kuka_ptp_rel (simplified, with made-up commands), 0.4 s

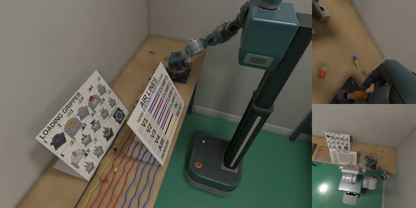R joints 25 38 -60 127 1 -94 49, 421 -99 108, 5 -29 -95, 99 16 0, 6, tips 15 32 124, 16 60 125, 7 45 63, -10 42 56, -22 42 51. Torso joints 814. Base. Camera 189 899 884, 23 -64 -73, -94 -33 0

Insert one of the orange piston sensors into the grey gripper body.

PTP_REL {A1 0.12, A2 -0.53, A3 -0.37, A4 -0.93, A5 -0.24, A6 -0.23, A7 -0.33}
GRIP(0.0)
